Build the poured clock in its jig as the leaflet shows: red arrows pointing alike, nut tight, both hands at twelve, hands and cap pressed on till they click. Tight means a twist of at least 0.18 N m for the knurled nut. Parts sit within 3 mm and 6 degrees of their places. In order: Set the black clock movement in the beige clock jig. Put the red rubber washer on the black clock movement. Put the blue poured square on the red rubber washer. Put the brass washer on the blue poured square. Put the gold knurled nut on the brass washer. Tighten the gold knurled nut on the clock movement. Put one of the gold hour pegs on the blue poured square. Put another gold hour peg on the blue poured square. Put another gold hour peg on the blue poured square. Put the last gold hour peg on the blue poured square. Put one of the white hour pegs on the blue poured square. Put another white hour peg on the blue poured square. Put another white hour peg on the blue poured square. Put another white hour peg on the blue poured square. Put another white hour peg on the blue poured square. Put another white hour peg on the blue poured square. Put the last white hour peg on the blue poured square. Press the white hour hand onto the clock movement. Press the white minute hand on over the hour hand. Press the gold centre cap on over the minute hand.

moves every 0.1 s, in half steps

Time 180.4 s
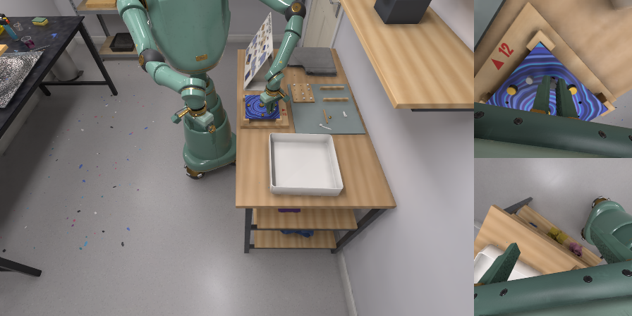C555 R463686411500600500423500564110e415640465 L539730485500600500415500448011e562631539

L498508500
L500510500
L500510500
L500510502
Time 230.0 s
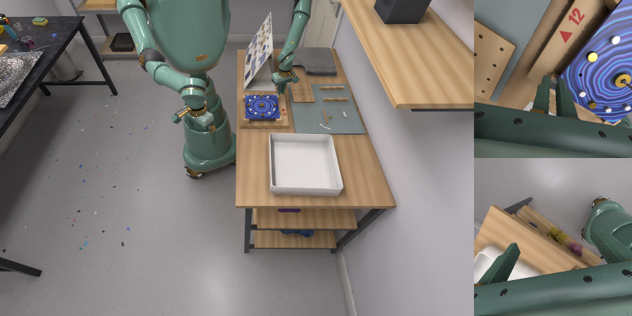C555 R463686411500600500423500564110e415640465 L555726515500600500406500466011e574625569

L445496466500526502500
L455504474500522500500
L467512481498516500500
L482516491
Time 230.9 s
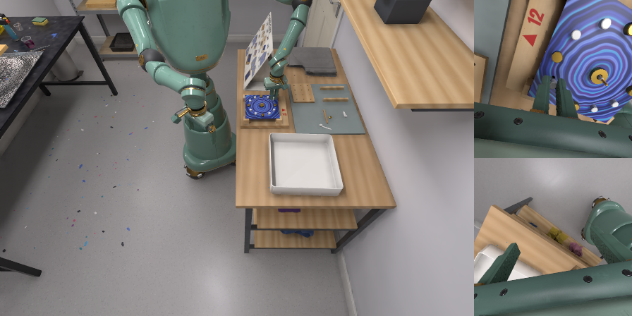C555 R463686411500600500423500564110e415640465 L546729510500600500402500480011e571628560

L500502500
L500504500
L498508500
L500508500
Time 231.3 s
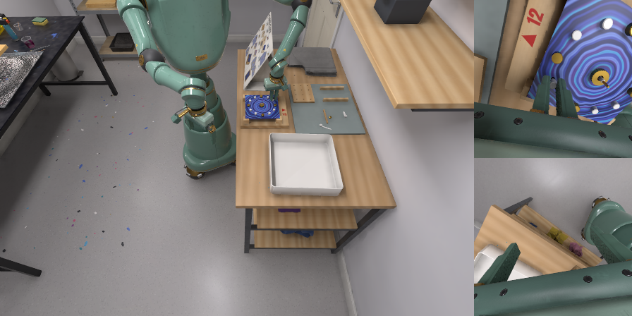C555 R463686411500600500423500564110e415640465 L546730510500600500402500480011e571629559

L500508500
L498510500
L498510502
L500510502
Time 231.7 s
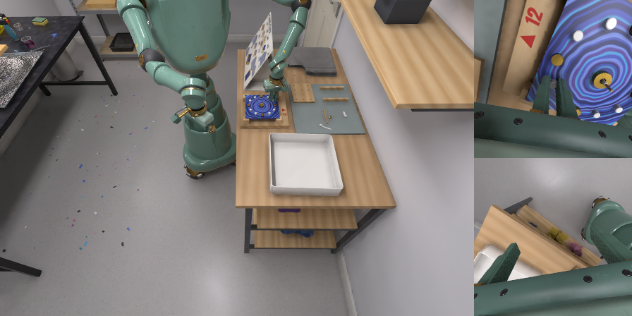C555 R463686411500600500423500564110e415640465 L546733510500600500402500480011e571630559

L500508500
hold
hold
hold
L500500500
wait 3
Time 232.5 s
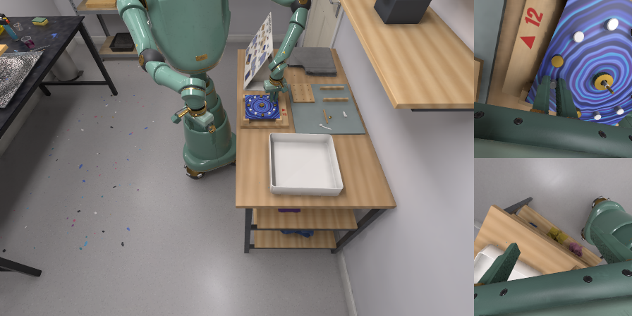C555 R463686411500600500423500564110e415640465 L546733509500600500402500480011e570631558

R514508499484506507500 L500500500500500500514
R530520499468512513500 L500496500
R548528500456520512500 L498482500
R560530500446526504500 L498462498
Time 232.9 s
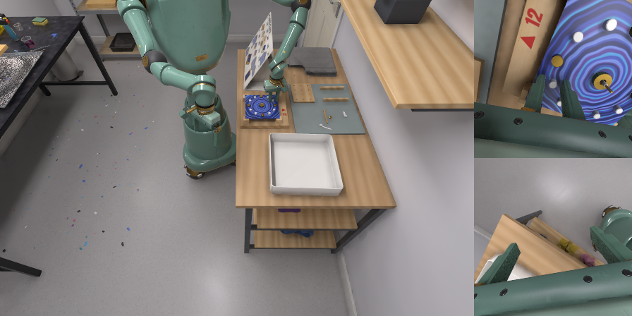C555 R469690410493598481429508569110e418644468 L546732509500600500402500480025e571630559

R564530500444528490500 L495440486
R566528500443526478500 L491420472
R564524498449524466500 L486402458
R564518496452522456500 L486390446
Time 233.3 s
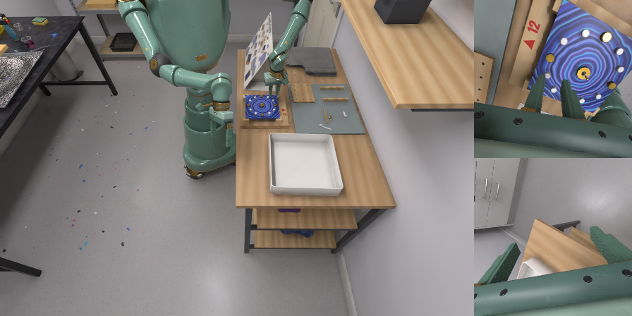C555 R483696410497584446447545572110e420652474 L544716504500600500402500480025e572623559

R558512494456520448500 L486384442
R552506492460516443500 L488386442e495442466
R546500492466508439500 L488390448
R540494491470502437500 L490396450
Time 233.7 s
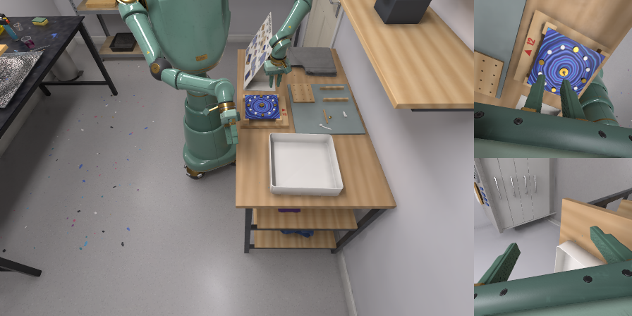C555 R494698408519562424481578559110e416659477 L542692493500600500402500480025e572611554

R536488491474496437500 L493412460
R532484493478488439500 L493428466
R528480497484480441500 L495446476
R524478499490474444500 L495460482
